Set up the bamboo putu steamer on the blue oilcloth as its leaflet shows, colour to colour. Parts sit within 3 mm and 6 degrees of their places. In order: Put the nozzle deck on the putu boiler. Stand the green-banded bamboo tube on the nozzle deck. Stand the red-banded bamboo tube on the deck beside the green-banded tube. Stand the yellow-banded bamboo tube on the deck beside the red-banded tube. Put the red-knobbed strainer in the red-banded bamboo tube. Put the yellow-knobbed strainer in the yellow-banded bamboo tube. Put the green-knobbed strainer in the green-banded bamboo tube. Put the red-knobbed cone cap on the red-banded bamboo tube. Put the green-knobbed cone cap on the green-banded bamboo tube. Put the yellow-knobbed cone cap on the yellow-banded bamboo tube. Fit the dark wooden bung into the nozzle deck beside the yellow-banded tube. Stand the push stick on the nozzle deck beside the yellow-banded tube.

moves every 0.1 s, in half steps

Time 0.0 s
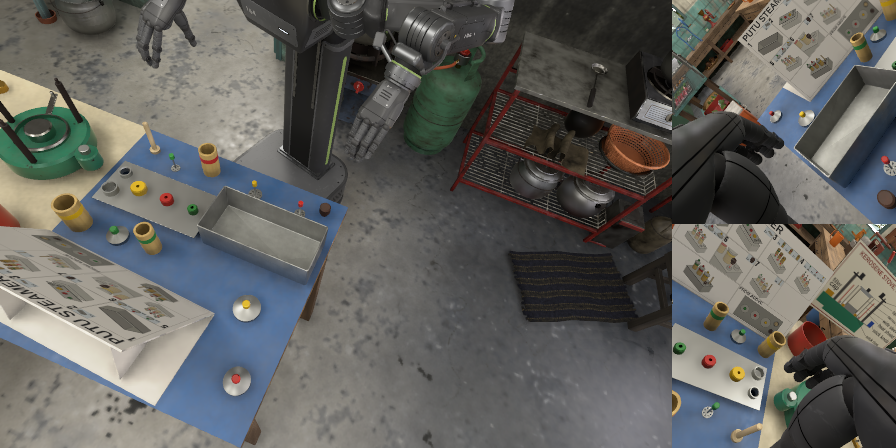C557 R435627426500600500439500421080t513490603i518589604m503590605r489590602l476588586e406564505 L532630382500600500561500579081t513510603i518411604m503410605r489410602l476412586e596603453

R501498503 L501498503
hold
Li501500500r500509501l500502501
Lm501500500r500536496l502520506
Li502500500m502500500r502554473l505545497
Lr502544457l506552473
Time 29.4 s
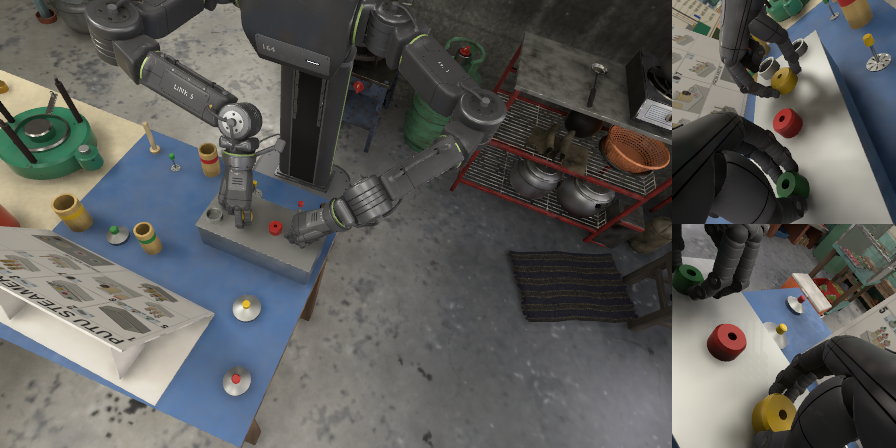C557 R475676362499600499499499400029t513516604i520556605m506559605r491536547l481535543e411619426 L508676350500600499600500499017t513474604i520444605m504444605r491464547l482465542e587623396

R498498503t500498500i499502500m500501500 L499498502t500501500i500498500m500498500
R499498502t500498500i500502500m500502500 Lt500502500i500498500m500498500
Rt500495500i500507500m500505500r500499501l500500501 Lt500507500i500494500m500495500r500501501l500500501
Rt500494500i500510500m500509500l500500502 Lt500508500i500494500m500495500l500501503
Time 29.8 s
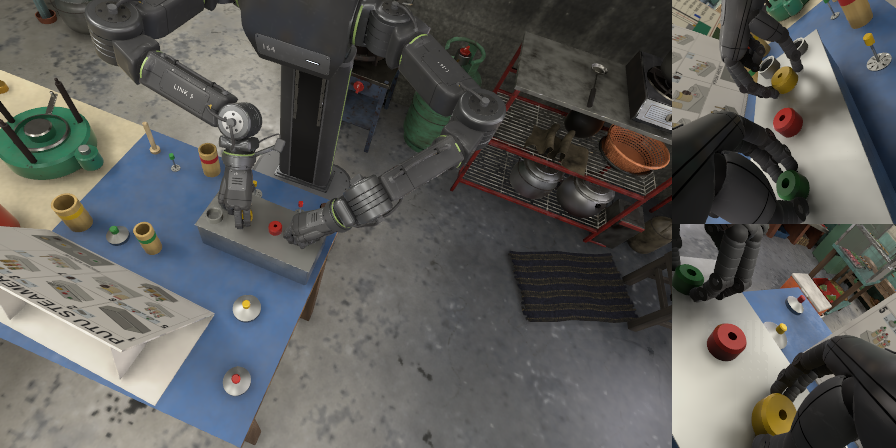C557 R475676362499600499499499400035t513513604i520560606m506562605r491536547l481535543e411620426 L508676350500600499600500499023t513477604i520441605m504441605r492464547l482465542e587623395

Rt500496500m500507500r500500504l501498504 Li500496500m501497500r500502505l500502505
Rt500499500r500499503l501497504 Li500499500r500501504l500501504
Rm499501500r500499506l501499504 Lt500501500i500501500r500501506
R498496503t500501500l500500503 L498496503t500500501l501500501
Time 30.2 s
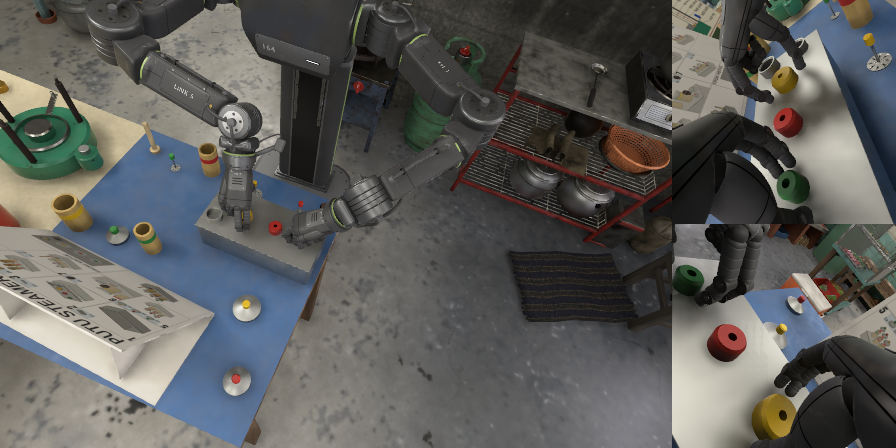C557 R475676362499600499499499400046t513510604i520568606m506568606r491534551l482533547e411620426 L508676350500600499600500499033t513483604i520437605m505438605r492466552l481467547e587623395

R498482503r500500504 L499484504t500500501r500501504l501500501
R492466502500498500500i500501500 L502466501r500500502l500500501
R467452494500494500500r500500501l501500501 L516448487500498500500l500500501
R436448487500488500500t500498500i500502500m500502500e456472528 L532438471500496500500l500500501
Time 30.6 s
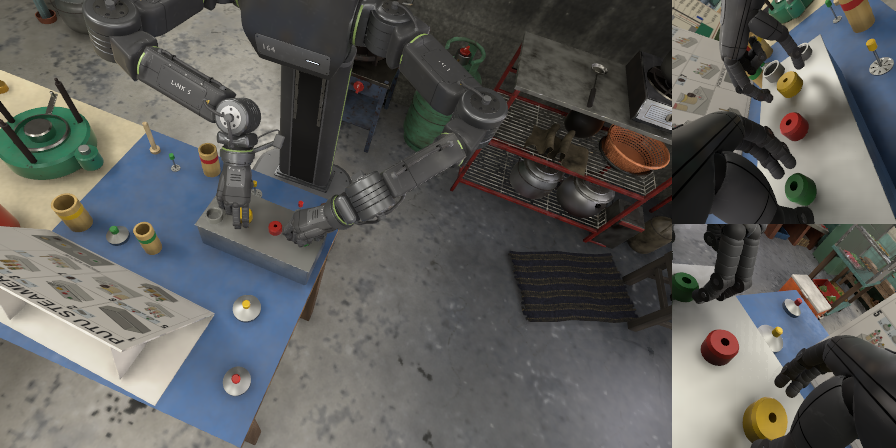C557 R474672362499600499500499400045t513510604i520569606m505568606r491534555l482533550e410618426 L508672350500600499600500499032t513483605i520438605m505438605r492466555l482467548e588622396

R403456481501480498500e437478542 L553438449500492500500l500500501
R382466477501472498500t500497500i500502500m500502500e429488550 L568444433500488500500
R368476472501470498500e428498555 L581452422501488498500
R364482471500470500500t500498500i500502500m500502500 L586460418501486498500l501500501
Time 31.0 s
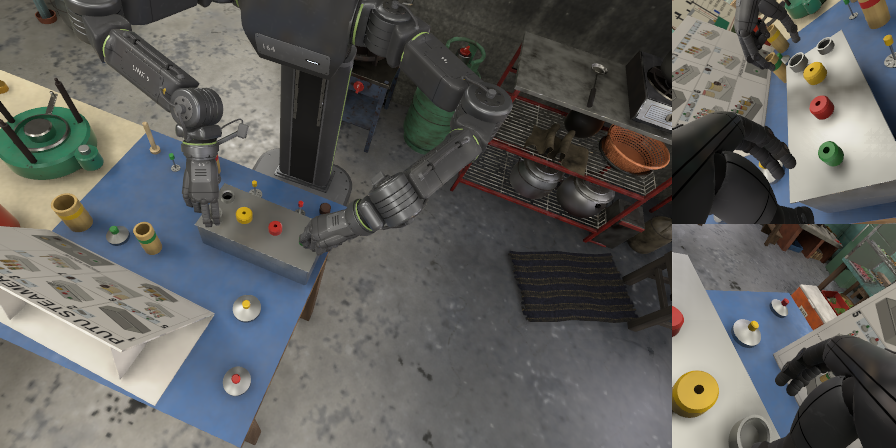C557 R458666358500600500513500401050t513508604i520571606m505570606r491534555l482533550e399615434 L518663340500600499600500504032t513483605i520438605m505438605r492466556l481467549e588619396

R361488472500470500500 L584470422500488500500
R361494472500470500500t500498500i500502500m500502500 L575484430500488500500
R369500475500472500500 L555500448
R382506477498474499500 L537512467499494497500
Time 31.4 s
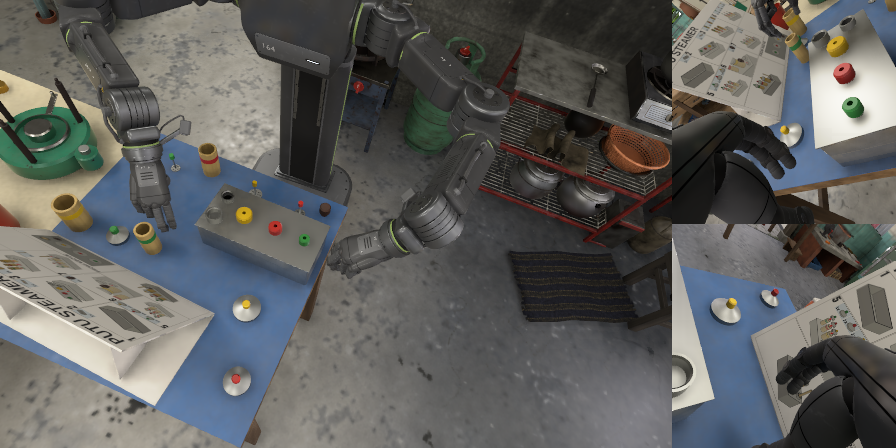C557 R437665354500600500528500404054t513506604i520573606m505572606r491534555l482533550e391617441 L530660328499600500599501510032t513483605i520438605m505438605r492466556l482467550e586619395

R410516482498480499500 L521514483
R439520489497486501500
R466518496499492502500
hold
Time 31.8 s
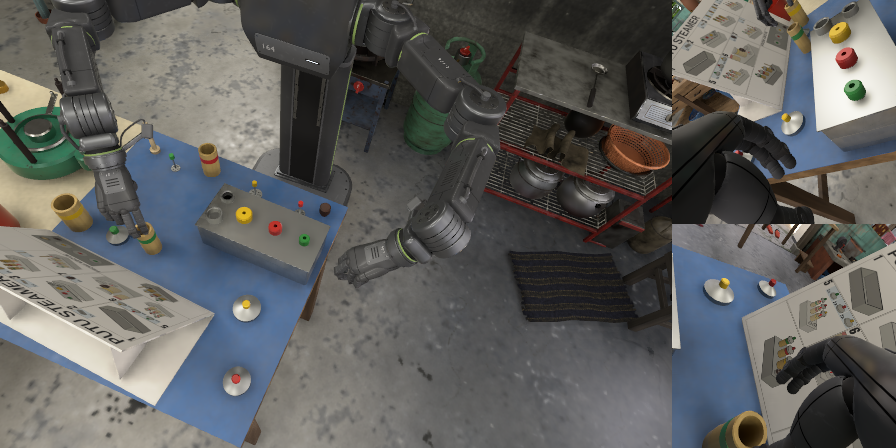C557 R425668351500600500537500407054t513506604i520573606m505573605r491534555l482533550e389621443 L532662326500600500599500512032t513483605i520438605m505438605r492466556l482467550e585620394

R494504501
hold
hold
hold
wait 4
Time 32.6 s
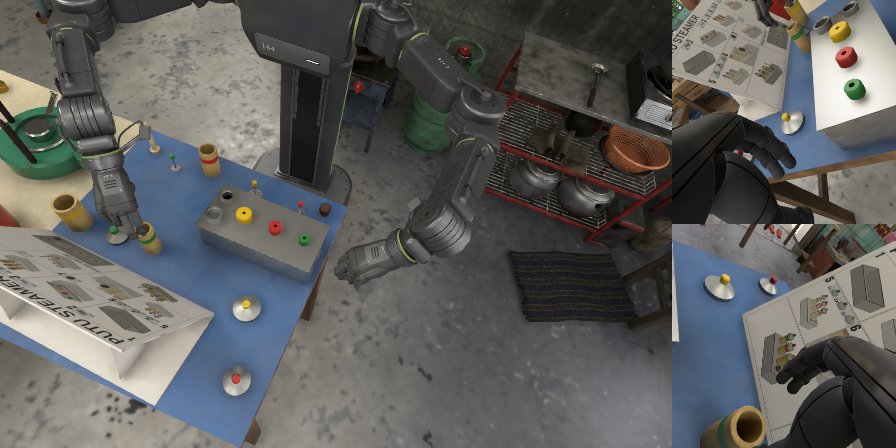C557 R424668351500600500538500407054t513506604i520573606m505573605r491534555l482533550e389621443 L533662326500600500599500512032t513483605i520438605m505438605r492466556l482467550e585620394

R502518504
R502536504t500503500i500498500m500497500e505512493
R502558504i500500499m500499500 Le496496499
R501566503t500508500i500497500m500496499r500500499l500500499 L499498502
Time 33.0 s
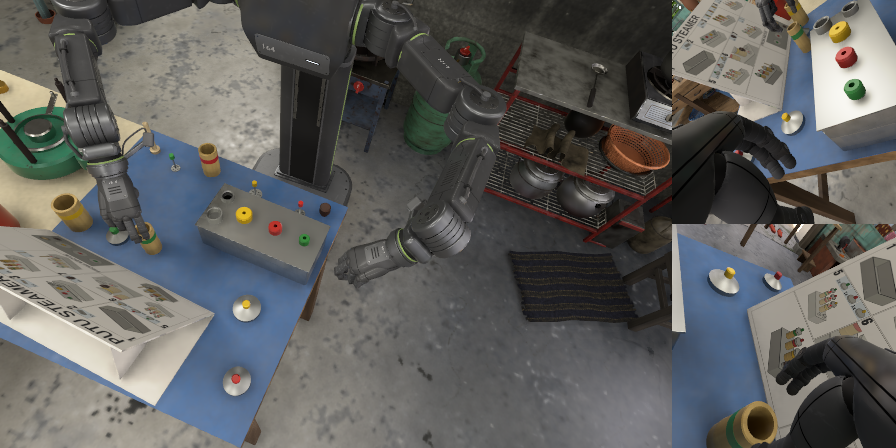C557 R424674351500600500538500407051t513508605i520572605m505571606r491534555l482533550e390623442 L533662326500600500599500512032t513483605i520438605m505438605r492466556l482467550e585620394

R501564503t500504500i500496500m500496500r500500501l500499500
R501554503i500498500m500498500r500499500
R499536502t500507500i500495500m500496500r500500499l500500499
Rt500500499i500499500m500499500r501500500l500501500
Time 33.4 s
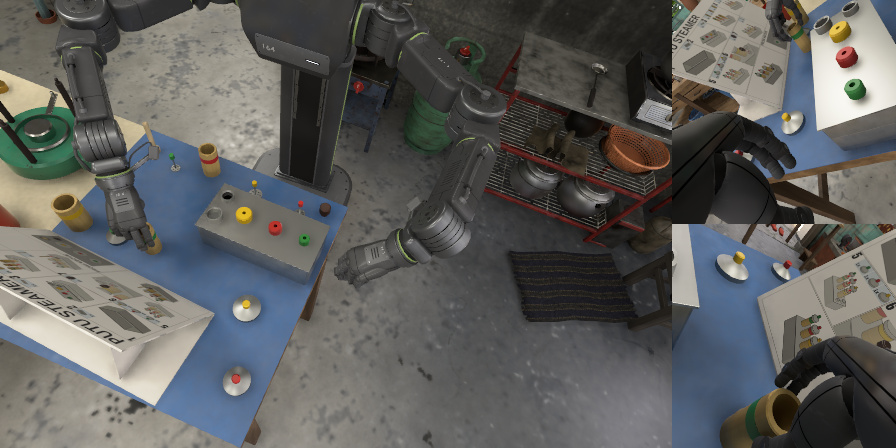C557 R424682351500600500538500407040t513514605i520567605m505567605r491534555l482533549e390627442 L532662326500600500599500512032t513483605i520438605m505438605r492466556l482467550e585619394

Rt500506499i500496500m500496499r500500499
Rt500501500m500498500r500500501l500500501
Rt500504500i500495500m500495500
R501498503i500495500
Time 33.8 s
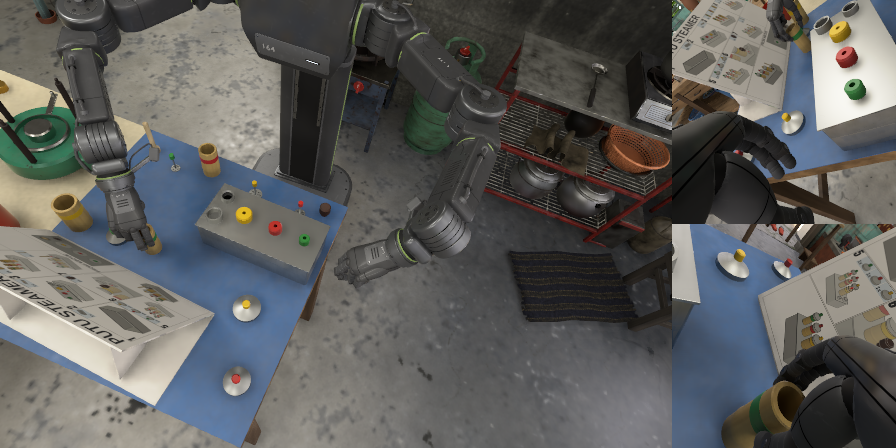C557 R424683351500600500538500407034t513517604i520563605m505563605r492534555l482533550e390627442 L532662326500600500599500512032t513483605i520438605m505438605r492466556l482467550e585619394

Rt500504500i500495500m500495500
Rt500499500i500498500m501500500
Rt500505500m500498500
Rt501511498i500496499m500496499r500500498l501500498
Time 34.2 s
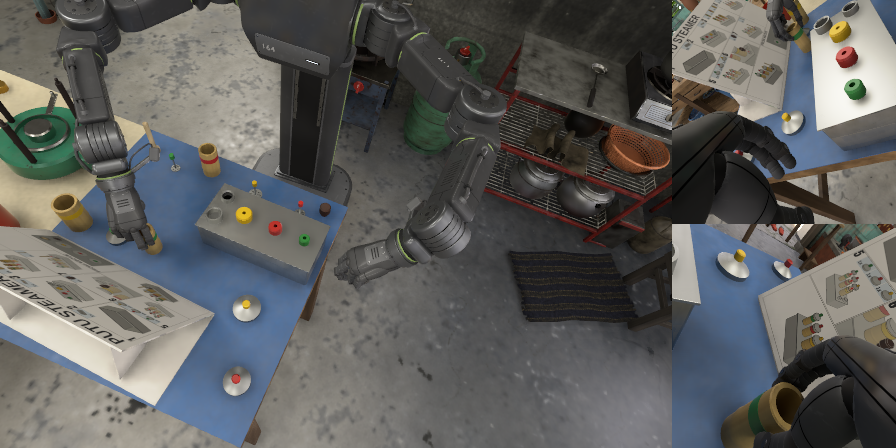C557 R424683351500600500538500407032t513517604i520562605m505562605r492534555l482533550e390627442 L532662326500600500599500512032t513483605i520438605m505438605r492466556l482467550e585619394

Rt501516497i499494499m499494498
R501496503m500494498r500500497
R501482503t501515497i499491499m500492498l501500498
R502462504r500500498
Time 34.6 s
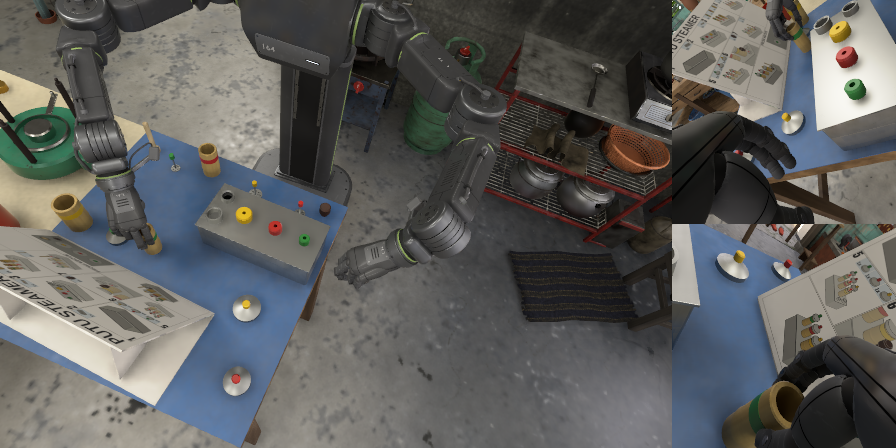C557 R424682351500600500538500407030t513518604i520561606m505561605r492534553l483533548e390627442 L532662326500600500599500512032t513483605i520438605m505438605r492466556l482467550e585619394

R510434502500498500500r500500498l500500498
R522410503500496500500i499492498r500500498l500500498
R545396502500494500500
R569394502500492500500r500500498l500500498e521446480
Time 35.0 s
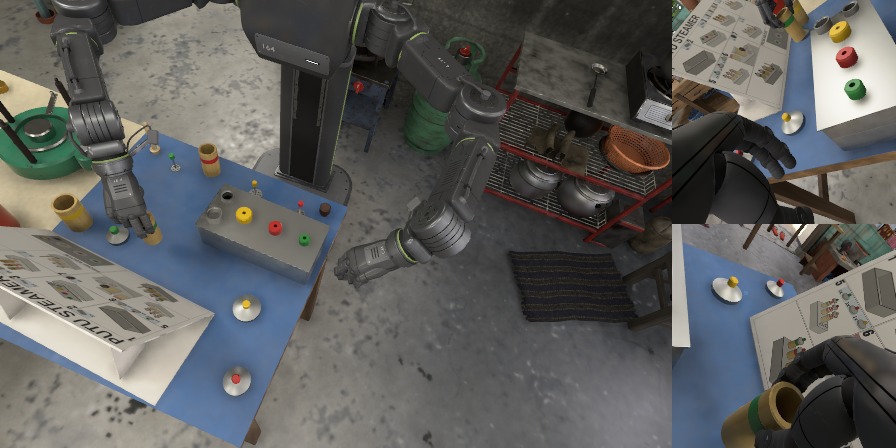C557 R429669351500600500539500408030t513518604i520561605m505561605r492533550l482533545e390622442 L532662326501600500599499512032t513483605i520438605m505438605r492466556l482467550e585619394

R594404502500492500500
R611418502500492500500
R623438502500492500500r500501498l500501499
R630452503500492500500
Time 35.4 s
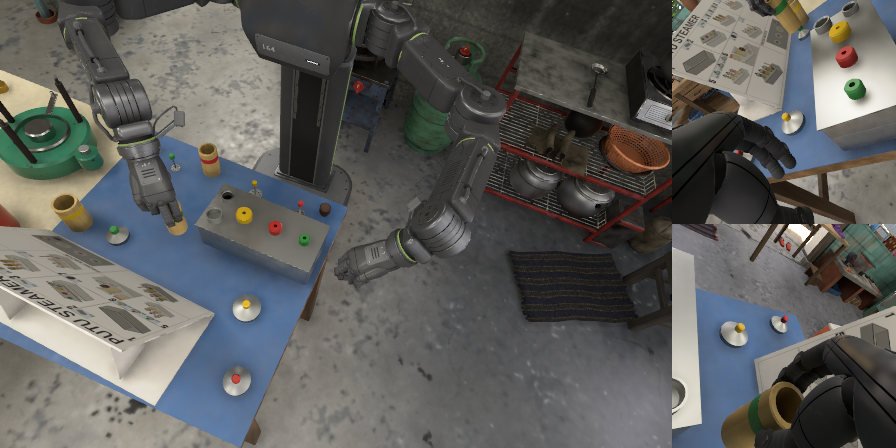C557 R445657351500600500543500410030t513518604i520561605m505561605r492534548l482534544e396615437 L533662326500600500599500512032t513483605i520438605m505438605r492466556l482467550e585619394

R637464503e565476452
R640470502499494497500e573474451
R640474502498494499500
R640476502498494499500r499501499l500501499
